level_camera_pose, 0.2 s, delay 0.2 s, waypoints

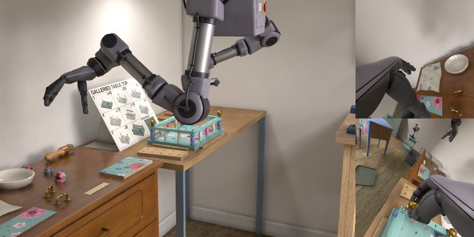R 60 461 1963, -1 100 0, -54 0 -84, 19, tips 15 29 124, 22 63 124, 5 63 125, -12 43 56, -28 40 51. L -346 288 1404, -21 93 -29, 96 26 13, 96, tips 15 12 123, 26 -105 124, 5 -106 125, -16 -106 122, -40 -102 103. Base. Camera 604, 0 23 97, 100 1 0
R515615741499600500446500416019t500500500i500500500m500500500r500500500l500500500 L413572601479593471596526513096t500500500i500500500m500500500r500500500l500500500 B500500500

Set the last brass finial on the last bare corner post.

R515616741499600500453500412005t501512497i500495499m500494498r500499501l500499501 B501500500
